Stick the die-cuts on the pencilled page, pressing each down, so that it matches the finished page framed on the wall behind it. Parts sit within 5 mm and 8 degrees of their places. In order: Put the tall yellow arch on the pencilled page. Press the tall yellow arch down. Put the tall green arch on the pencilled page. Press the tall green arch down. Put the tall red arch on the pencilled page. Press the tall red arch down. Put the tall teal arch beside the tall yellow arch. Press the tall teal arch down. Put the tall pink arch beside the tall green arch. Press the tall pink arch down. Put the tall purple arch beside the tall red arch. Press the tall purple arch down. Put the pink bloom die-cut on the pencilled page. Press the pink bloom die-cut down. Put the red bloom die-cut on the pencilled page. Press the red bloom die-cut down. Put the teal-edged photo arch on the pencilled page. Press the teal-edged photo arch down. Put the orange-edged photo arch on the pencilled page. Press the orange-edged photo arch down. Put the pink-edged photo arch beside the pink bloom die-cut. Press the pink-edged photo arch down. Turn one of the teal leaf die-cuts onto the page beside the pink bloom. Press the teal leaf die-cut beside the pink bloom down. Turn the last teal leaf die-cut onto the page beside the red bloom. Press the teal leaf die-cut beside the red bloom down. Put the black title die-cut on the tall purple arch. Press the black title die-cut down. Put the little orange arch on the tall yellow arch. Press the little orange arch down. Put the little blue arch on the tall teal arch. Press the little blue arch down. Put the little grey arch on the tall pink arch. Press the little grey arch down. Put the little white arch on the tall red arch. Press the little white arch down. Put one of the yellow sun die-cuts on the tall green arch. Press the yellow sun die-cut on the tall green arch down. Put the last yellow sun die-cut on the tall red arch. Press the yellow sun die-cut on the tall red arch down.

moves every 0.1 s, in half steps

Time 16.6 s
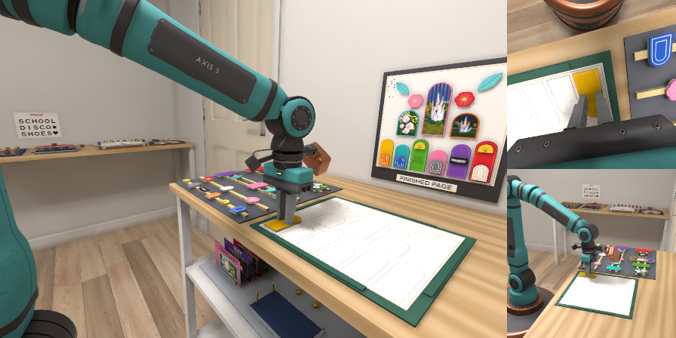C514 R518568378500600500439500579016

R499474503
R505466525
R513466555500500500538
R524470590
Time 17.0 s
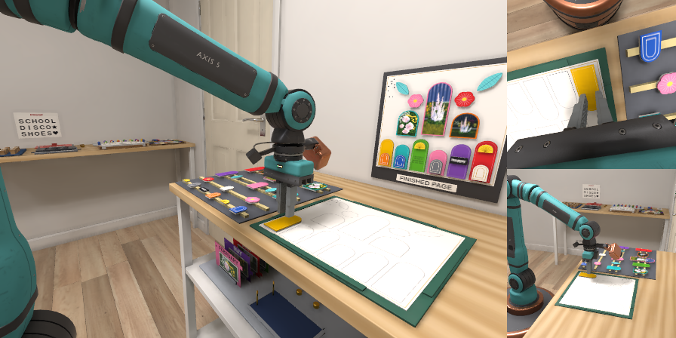C514 R518565380500600500439500579016

R532474615
R536476630
R536478634
R535482637
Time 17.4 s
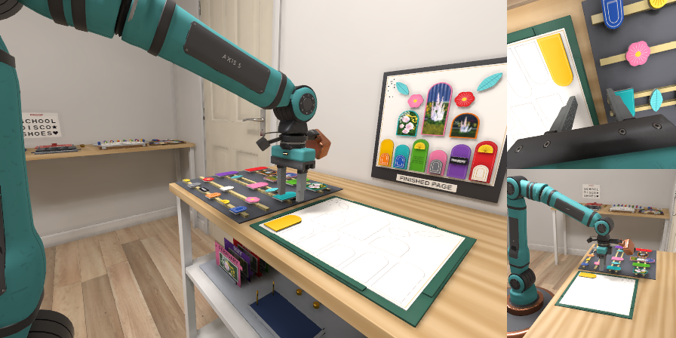C514 R524560401500600499439500579054

R537484636
R537490636
R537492636
R537496636
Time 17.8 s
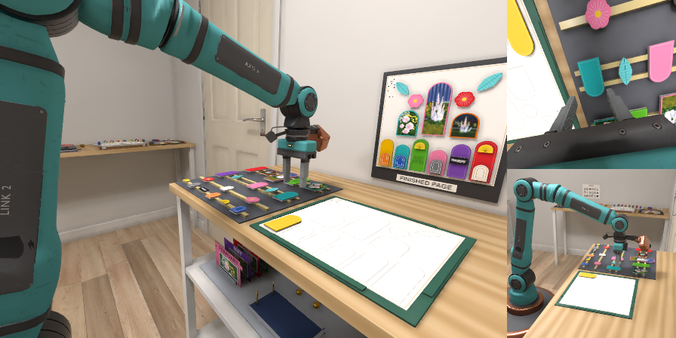C514 R531559423500600499439500579054

R537498636
R537502636
R535506632
R531508616
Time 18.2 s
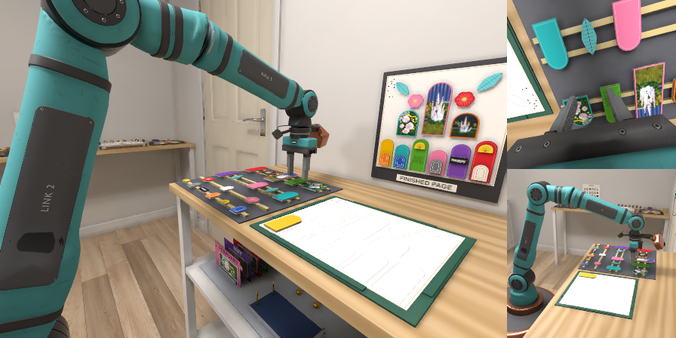C514 R537559445500600499439500579054

R525510594502498499500
R515506558
hold
R500498507
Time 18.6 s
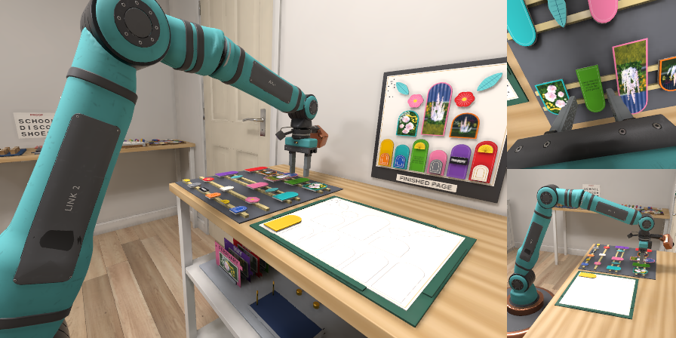C514 R541561458500600500439500579054

hold
hold
hold
R497516499
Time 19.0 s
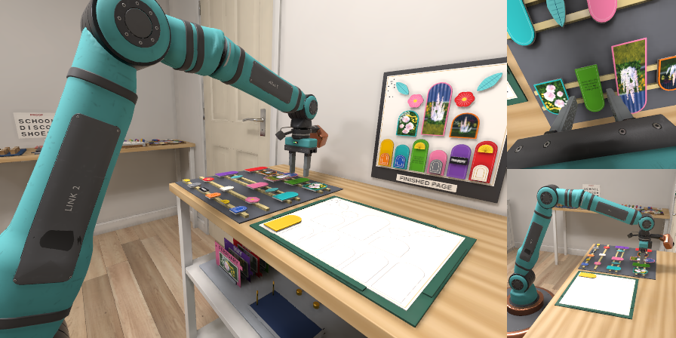C514 R540561458500600500439500579054

R497532499
R497538499
R497530499
hold
